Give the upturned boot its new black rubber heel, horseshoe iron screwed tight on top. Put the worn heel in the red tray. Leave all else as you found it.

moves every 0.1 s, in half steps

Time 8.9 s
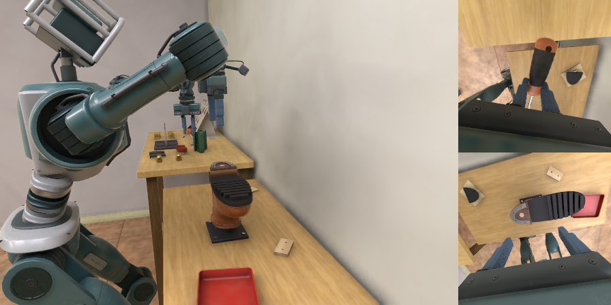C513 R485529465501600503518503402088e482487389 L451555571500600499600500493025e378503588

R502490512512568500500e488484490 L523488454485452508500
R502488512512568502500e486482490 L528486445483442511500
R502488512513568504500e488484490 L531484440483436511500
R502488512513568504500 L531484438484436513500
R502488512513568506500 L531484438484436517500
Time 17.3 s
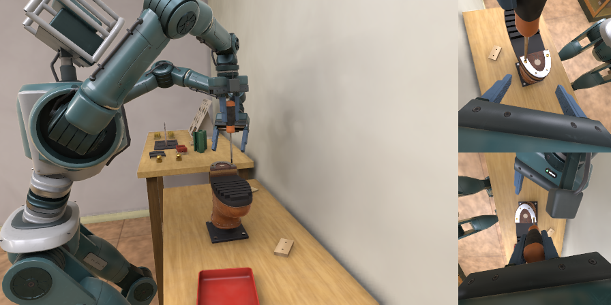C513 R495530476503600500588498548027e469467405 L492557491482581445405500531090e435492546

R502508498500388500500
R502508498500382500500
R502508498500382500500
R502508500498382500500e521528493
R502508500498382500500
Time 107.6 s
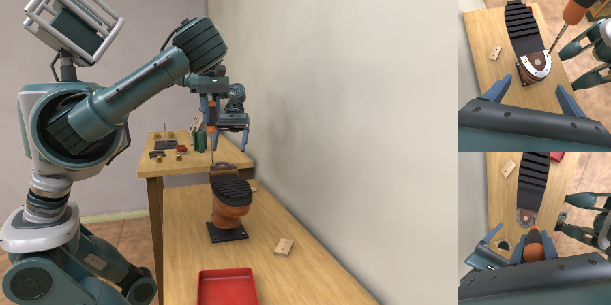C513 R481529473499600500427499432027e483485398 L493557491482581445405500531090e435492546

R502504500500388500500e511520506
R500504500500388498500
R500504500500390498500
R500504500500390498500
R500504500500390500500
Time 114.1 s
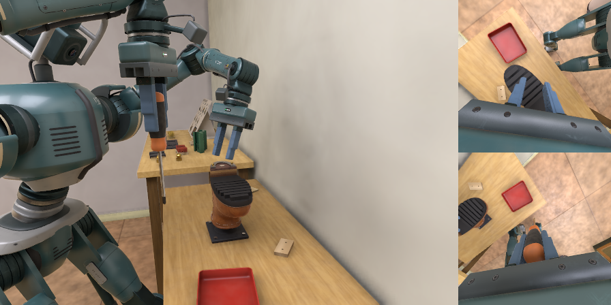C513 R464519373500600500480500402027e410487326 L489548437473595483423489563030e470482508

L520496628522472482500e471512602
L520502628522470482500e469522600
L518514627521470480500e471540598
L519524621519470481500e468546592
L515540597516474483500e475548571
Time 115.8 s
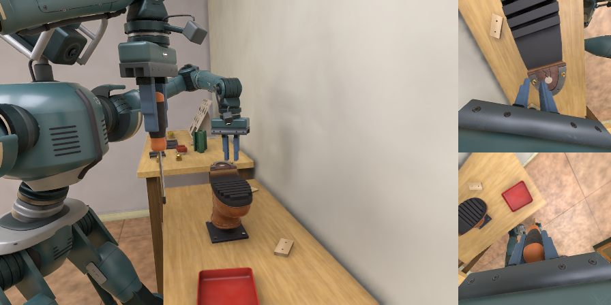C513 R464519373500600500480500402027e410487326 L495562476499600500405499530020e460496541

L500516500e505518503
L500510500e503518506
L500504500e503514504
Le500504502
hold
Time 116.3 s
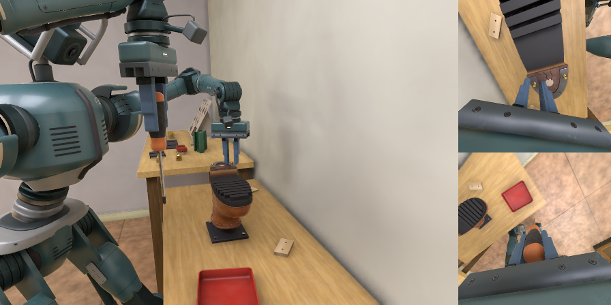C513 R464519373500600500480500402027e410487326 L495564476499600500405499530020e461500542

L500500500500500500488
hold
hold
hold
L500500500500500500497
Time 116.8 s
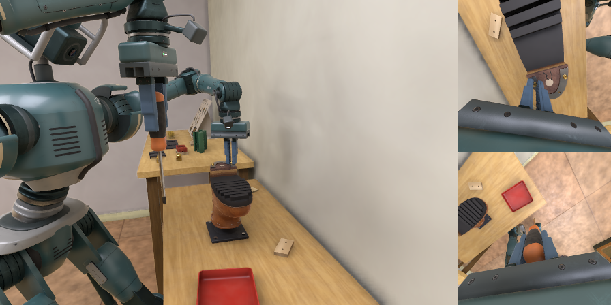C513 R464519373500600500480500402027e410487326 L495564476499600500405499530008e460499542

L500498500
L500496500
hold
L500498500
hold
hold
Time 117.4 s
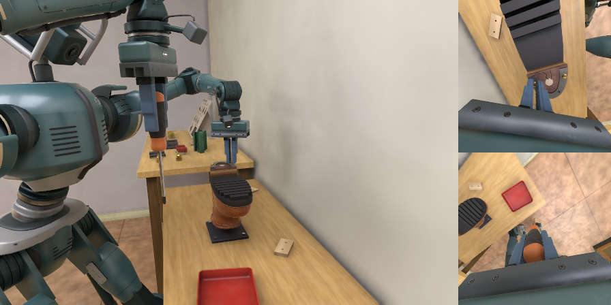C513 R464519373500600500480500402027e410487326 L495563476499600500405499530007e460499542

L500490500
L500478500
L500464500
L503460495500504500500
L524478470500522500500
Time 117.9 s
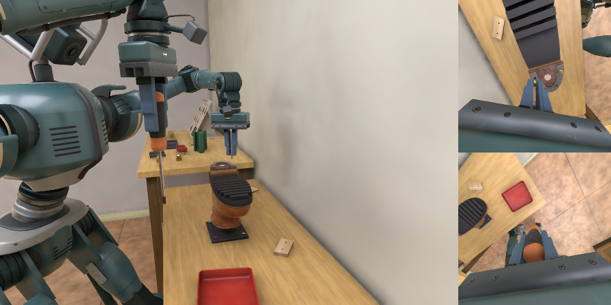C513 R464519374500600500480500402027e410487326 L496556475500600500406500533007e460498541

L546506442500542502500
L559536426500554502500
L561556424500558500500
L559568426500558498500e550520417
L558574428498556498500e546528416
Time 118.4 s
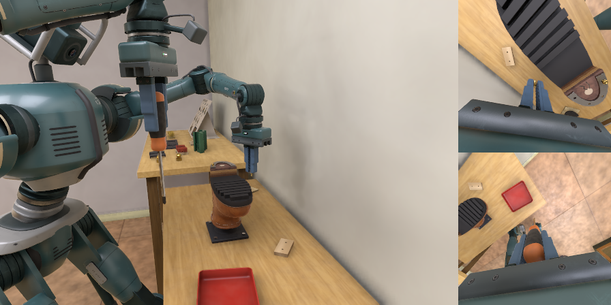C513 R464519374500600500480500402027e410487326 L511568457499600501432499573007e473499522

L556578430498556500500
L554580433500556500500
L551584437500558498500
L548590442500558498500
L541598453500556498500
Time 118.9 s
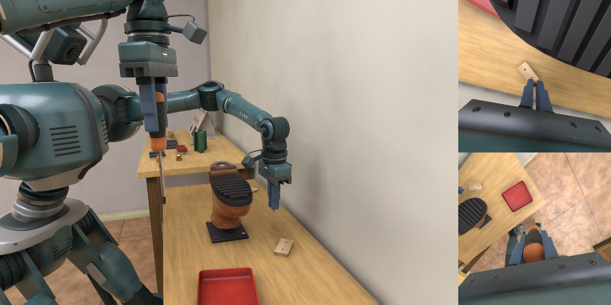C513 R464519373500600500480500402027e410487326 L523587442498600501471499596007e482512500

L534602460498554498500
L522594474498548498500
L512580486500540498500
L507556495500528498500
L504534499500518500500
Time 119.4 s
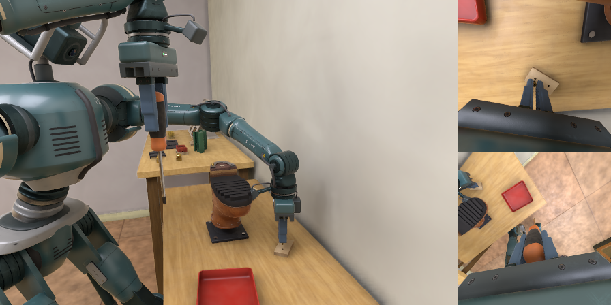C513 R464519373500600500480500402027e410487326 L528610435499600500512500599007e483527488

L502514502
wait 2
L500500500
L500500500
L498506502
L499512504
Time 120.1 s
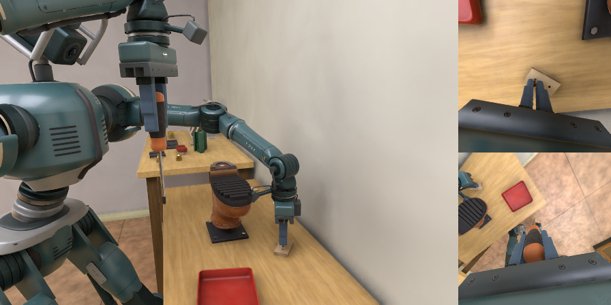C513 R464519373500600500480500402027e410487326 L528611436499600500513500599007e483528488

L496514503
L498510500
L498506498
L498504500
L498506500
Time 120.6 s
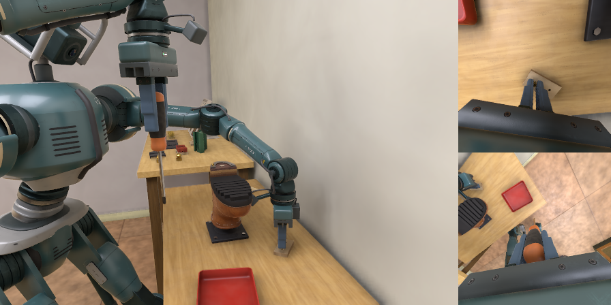C513 R464519373500600500480500402027e410487326 L527614436499600501513500599007e482530488

L500506500
L502508500
L500508500
L500508500
hold
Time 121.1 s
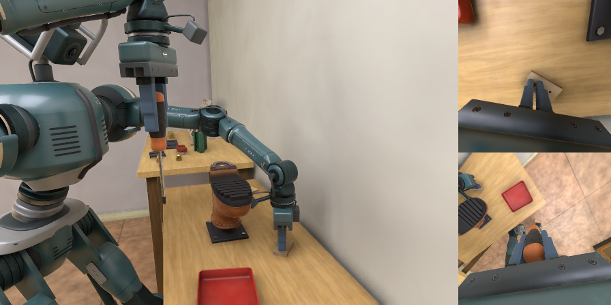C513 R464519373500600500480500402027e410487326 L527615436499600500513500599007e482531487

hold
hold
L500504500500500500513
hold
hold
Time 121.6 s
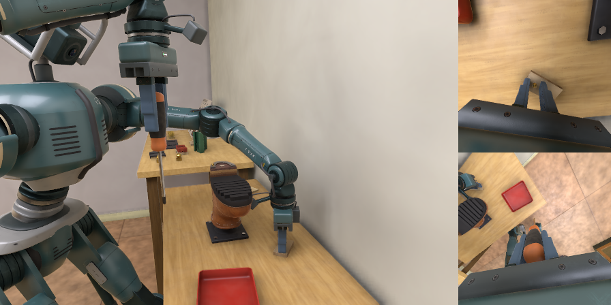C513 R464519373500600500480500402027e410487326 L527616436499600500513500599020e482531487

hold
L500496502
L500490500
L500480500
L500470500
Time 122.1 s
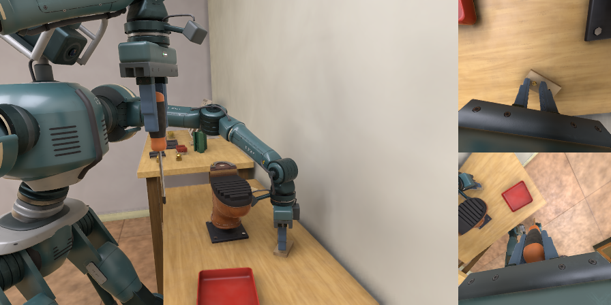C513 R464519373500600500480500402027e410487326 L527614436499600500513500599020e482530488

L500446500500504500500
L498412500500514500500
L494388503500520500500
L491382507500522502500e498432527
L487382510500522502500e494432527
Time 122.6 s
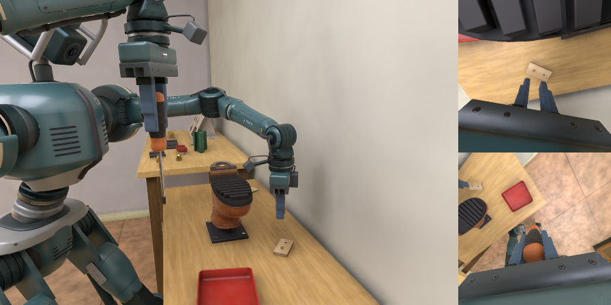C513 R464519373500600500480500402027e410487326 L527591437499600500525500597020e483517494

L484384513500522502500
L475384518500522500500
L466390528500520500500
L455398535500520500500
L444408545500522502500
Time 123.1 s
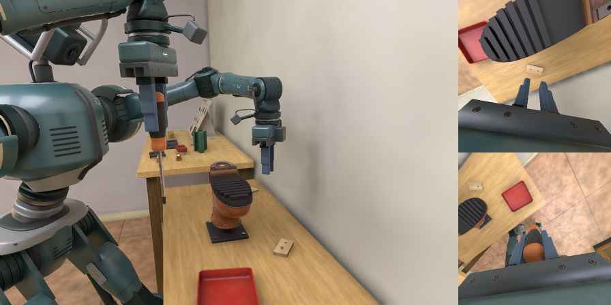C513 R464519373500600500480500402027e410487326 L519562442500600500543500590020e479501505

L433424553500522502500
L423440563500522502500
L414460570500522502500e459480589
L410478573500522502500
L408498573500520502500
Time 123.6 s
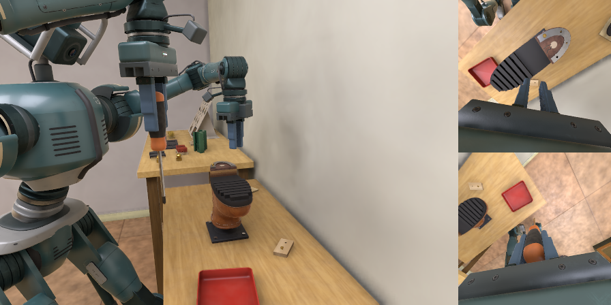C513 R464519373500600500480500402027e410487326 L496547460500600500562500578020e469495527

L408516573500520502500
L421534565500520502500
L443550547500518502500
L466552528500512502500
L484540513502508502500
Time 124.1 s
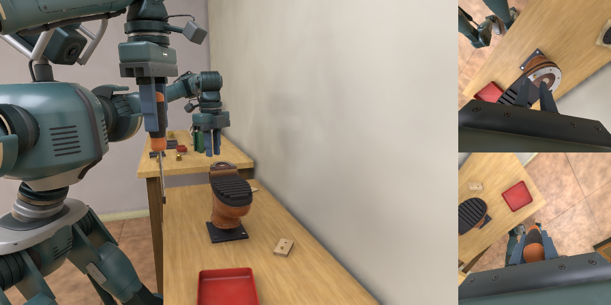C513 R464519373500600500480500402027e410487326 L480557473499600500573501568020e460503544

L494522503
L500510500500502500500
hold
L500500500
hold
L500504500
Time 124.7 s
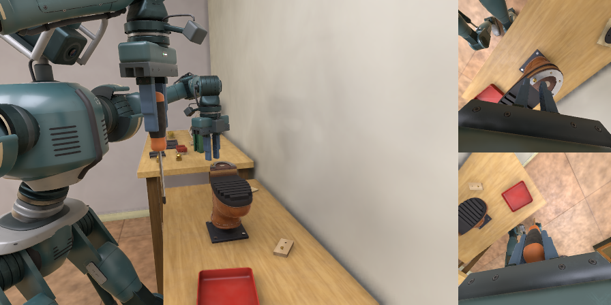C513 R464519373500600500480500402027e410487326 L480559473499600500574500567020e459504545

L502512502
L502518502
L500520500
L500518500
L500512500
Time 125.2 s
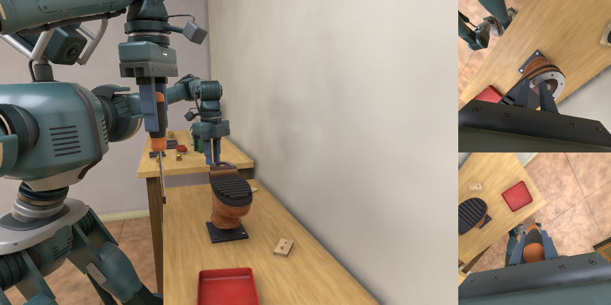C513 R464519373500600500480500402027e410487326 L480563473499600500574500567020e460506545

L500506500e498494500
hold
L500500500
hold
L500500500500500500487
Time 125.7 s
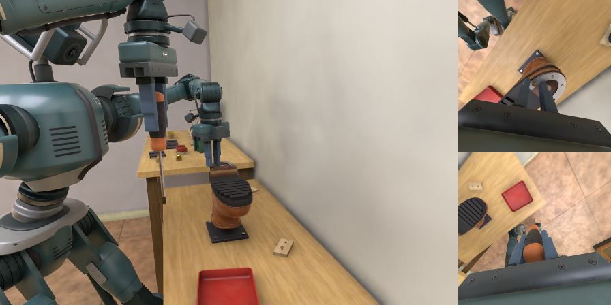C513 R464519373500600500480500402027e410487326 L480564473499600500574500567020e460505545

hold
hold
hold
L500498500
L500496500
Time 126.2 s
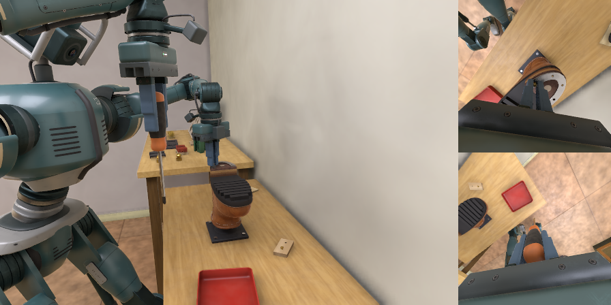C513 R464519373500600500480500402027e410487326 L480564473499600500574500567007e460505545

L500496500
hold
hold
L500488500
L500476500
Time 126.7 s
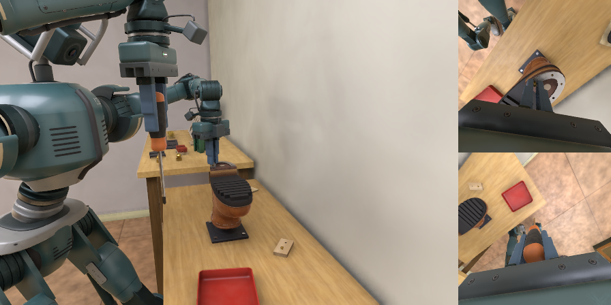C513 R464519373500600500480500402027e410487326 L480562473499600500574501567007e460505545

L500464500
L506460497
L535462480
L569472461
L589496448
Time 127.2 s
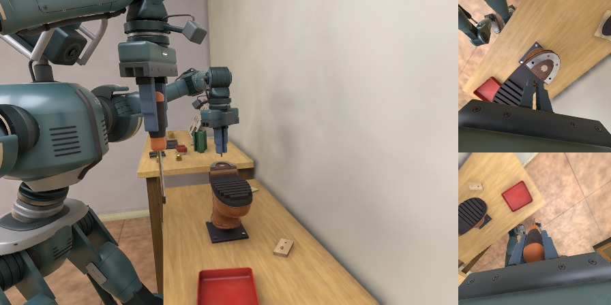C513 R464519373500600500480500402027e410487326 L490553468499600500574500567007e463501540

L595520445e547490428
L597536446e545496424
L597546446
L591556449
L586566452
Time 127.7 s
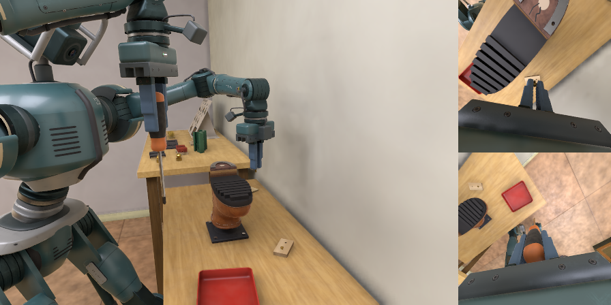C513 R464519373500600500480500402027e410487326 L514564454498600501574501567007e475502520

L576578458
L567590463
L556600469
L545608477
L532614485
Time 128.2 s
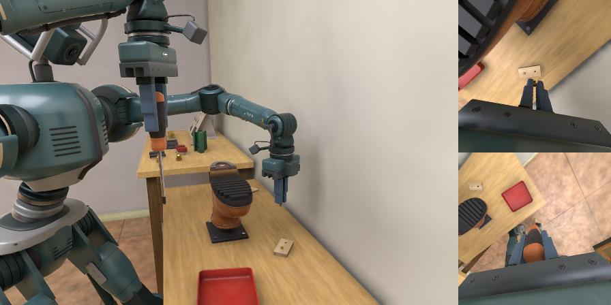C513 R464519373500600500480500402027e410487326 L529588446499600501574501567007e482515502

L521616491
L514602496
L506584497
L502556500
L500534500
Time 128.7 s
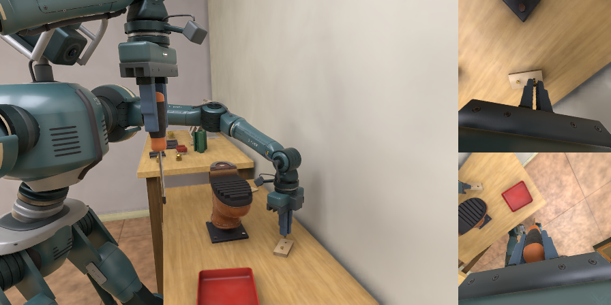C513 R464519373500600500480500402027e410487326 L532610445499600500574500567007e483528495

L502514500
L500506500
hold
hold
L502504498
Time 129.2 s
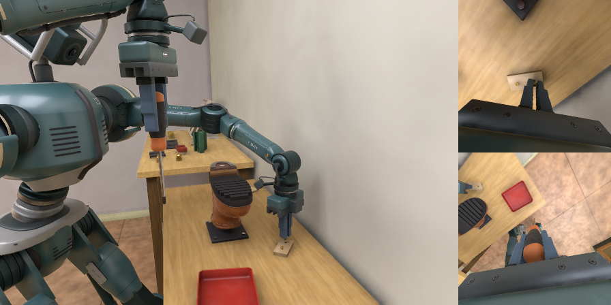C513 R464519373500600500480500402027e410487326 L532611445499600500574500567007e482530495

L503508495
L501510496
L498508500
L498506502
L498506502
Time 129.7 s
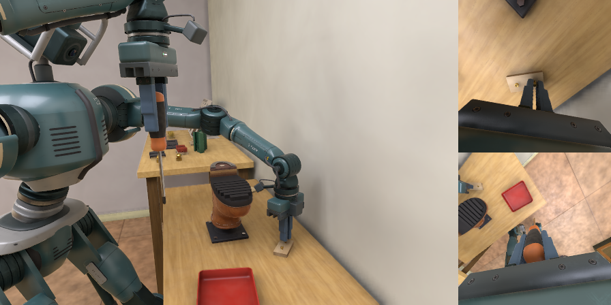C513 R464519373500600500480500402027e410487326 L532613444499600500574500567007e482531493

L498506500
L500506500
L500506500
L500508500
L500506500
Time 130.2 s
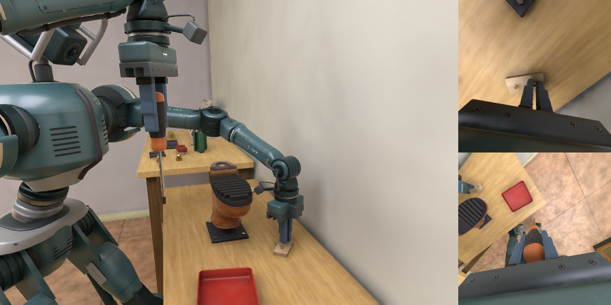C513 R464519373500600500480500402027e410487326 L532615445499600500574500567007e482532493

L500504500
L500502500
L500502500
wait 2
L500500500500500500512
hold
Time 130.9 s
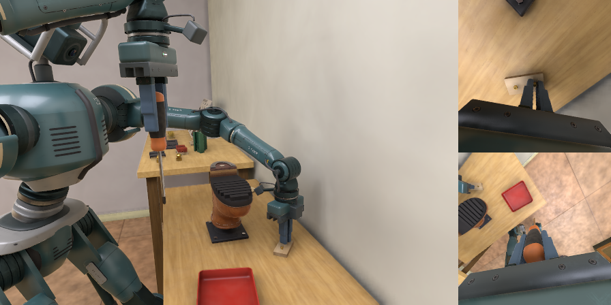C513 R464519373500600500480500402027e410487326 L532615445499600500574500567007e482532493

hold
hold
L500498500
L500492500
L500482500
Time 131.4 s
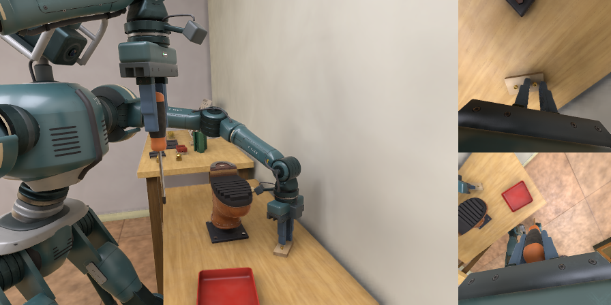C513 R464519373500600500480500402027e410487326 L532615445499600500574500567019e482532493

L500470500
L500444500500502500510e504464512
L496412503500506500500e503442522
L493388507500510500500
L486382512500512502500
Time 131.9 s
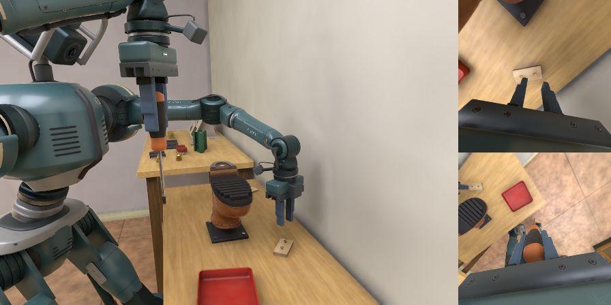C513 R464519373500600500480500402027e410487326 L531597445500600500577500564029e483521498

L477386520500512502500
L468390529500512500500
L456398541500512500500
L445410549500512502500
L434424559500510502500
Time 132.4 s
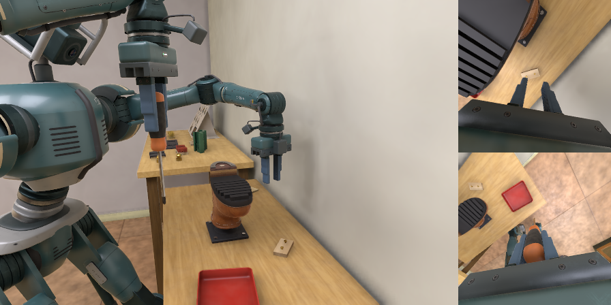C513 R464519373500600500480500402027e410487326 L521570454500600500583500555029e478506514

L427436566500510502500
L420448573500512502500e451478591
L417460576500512502500
L422476573500510502500
L433492563500508502500
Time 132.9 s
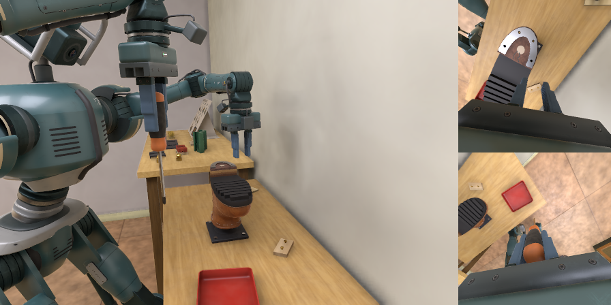C513 R464519373500600500480500402027e410487326 L501557472500600500588500547029e465503537

L452508544500508502500
L473516522
L489516510
L498510502
hold
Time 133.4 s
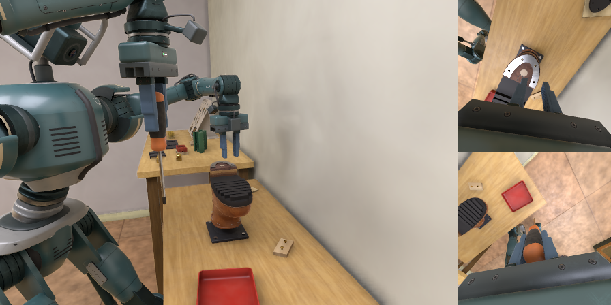C513 R464519373500600500480500402027e410487326 L494559478499600500590501543029e460506544

hold
L500500500
L500508500500502500496
L500522502
L502530502
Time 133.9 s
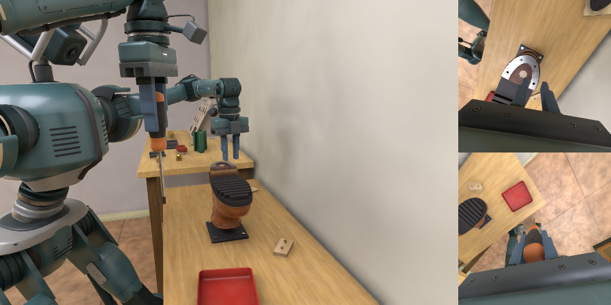C513 R464519373500600500480500402027e410487326 L494562478499600500590501543025e460506544

L500528500
L500522500
L500514500
L500508500
L500506500
hold
L500506500502500500500
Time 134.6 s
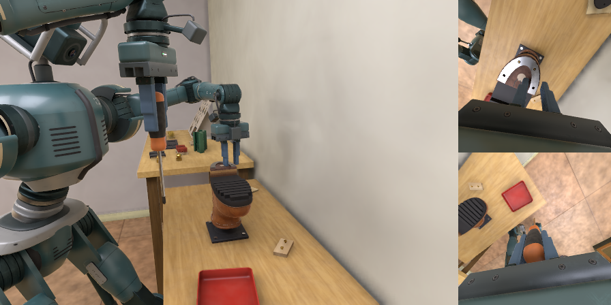C513 R464519373500600500480500402027e410487326 L494565478499600500590501543025e461508545

hold
hold
L500502500
L500498500500500500474
hold
hold
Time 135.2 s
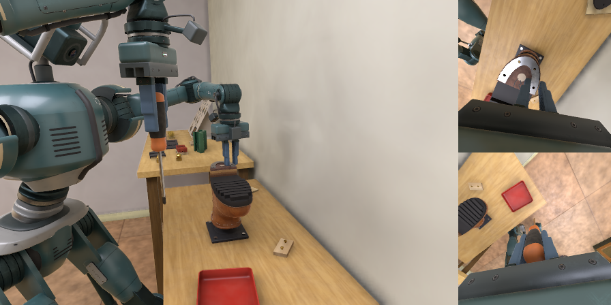C513 R464519373500600500480500402027e410487326 L494565478499600500590501543015e461508544

hold
hold
hold
L500494500
L500486500
L500476500e498486498
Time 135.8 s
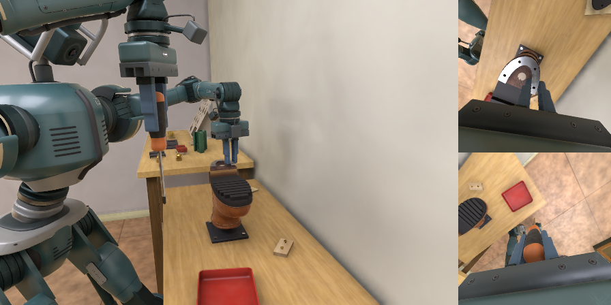C513 R464519373500600500480500402027e410487326 L494563478499600500590501543014e461508544

L500468502500494500500
L501448518500470500500
L502436540500446500500
L504444564500432500500
L505464582500430500500
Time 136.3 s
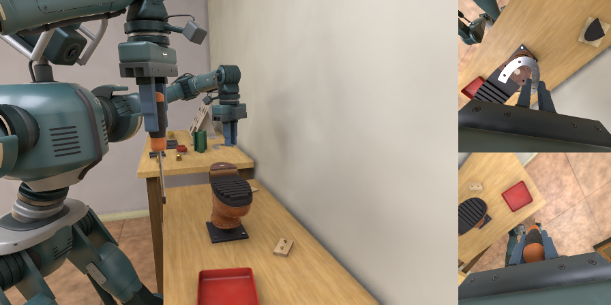C513 R464519373500600500480500402027e410487326 L495551487499600500567501574014e456505549

L506478590500428500500
L505488594502428500500
L505496594502430500500
L507502594502430500500
L507508594500428500500
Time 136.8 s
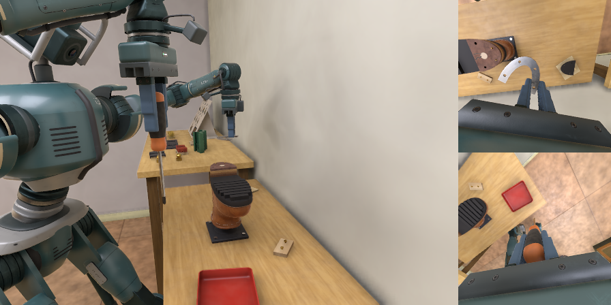C513 R464519373500600500480500402027e410487326 L496549512500600500509500600014e444513559

L504514592500430500500
L504522590500430500500
L506530588502430500500
L507540584502430500500
L506550578500430500500
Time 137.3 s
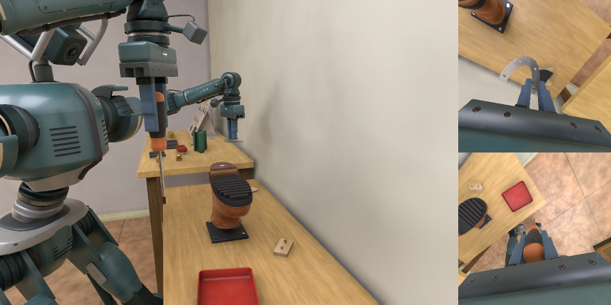C513 R464519373500600500480500402027e410487326 L498557535499600500447500585014e433521564

L505560570500430500500
L504568562502430500500
Re500498500 L502576552502428500500e477522506
L503582544500428500500
L505586532500430498500
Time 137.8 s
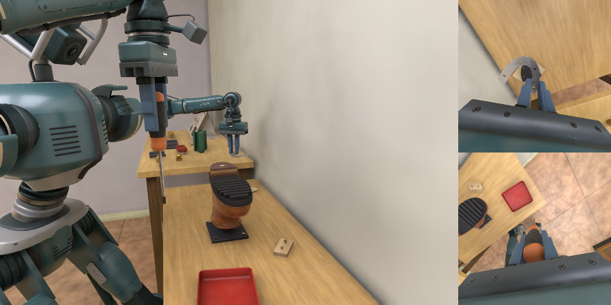C513 R464519374500600500480500402027e410486326 L499576549499600500407499536014e427526566

L502590526502430500500
L501590518502430498500
L502588512500430498500
L501578508500440498500
L501564504500450500500
